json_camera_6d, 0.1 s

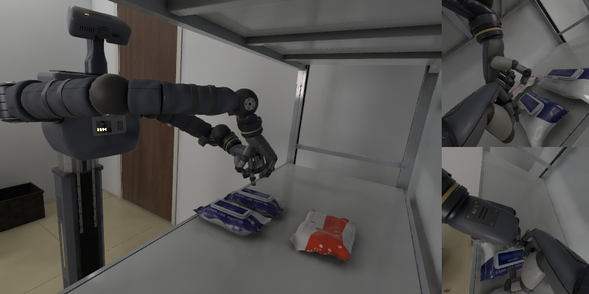R 90 90 707, -30 94 14, 89 22 39, 28, tips 16 17 107, 16 77 107, 6 44 74, -10 40 67, -21 39 60. L 99 108 749, 26 95 -19, -57 31 76, 0, tips 21 -44 80, 17 -48 125, 6 -44 74, -10 -40 66, -22 -39 60. Camera 328, 7 -97 -22
{"right": {"position": [0.090, 0.090, 0.707], "rotation": [-0.340, -0.239, 0.910, 0.892, 0.224, 0.392], "gripper": 0.028, "thumb": [0.016, 0.017, 0.107], "index": [0.016, 0.077, 0.107], "middle": [0.006, 0.044, 0.074], "ring": [-0.010, 0.040, 0.067], "little": [-0.021, 0.039, 0.060]}, "left": {"position": [0.099, 0.108, 0.749], "rotation": [-0.780, 0.085, -0.620, -0.571, 0.308, 0.761], "gripper": 0.000, "thumb": [0.021, -0.044, 0.080], "index": [0.017, -0.048, 0.125], "middle": [0.006, -0.044, 0.074], "ring": [-0.010, -0.040, 0.066], "little": [-0.022, -0.039, 0.060]}}

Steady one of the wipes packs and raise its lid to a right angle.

{"right": {"position": [0.096, 0.102, 0.718], "rotation": [-0.332, -0.238, 0.913, 0.895, 0.226, 0.385], "gripper": 0.028, "thumb": [0.017, 0.017, 0.106], "index": [0.016, 0.077, 0.107], "middle": [0.006, 0.043, 0.074], "ring": [-0.010, 0.040, 0.066], "little": [-0.021, 0.039, 0.060]}, "left": {"position": [0.099, 0.118, 0.750], "rotation": [-0.780, 0.085, -0.620, -0.571, 0.310, 0.760], "gripper": 0.000, "thumb": [0.021, -0.044, 0.081], "index": [0.017, -0.047, 0.124], "middle": [0.006, -0.044, 0.074], "ring": [-0.010, -0.040, 0.066], "little": [-0.022, -0.039, 0.060]}}
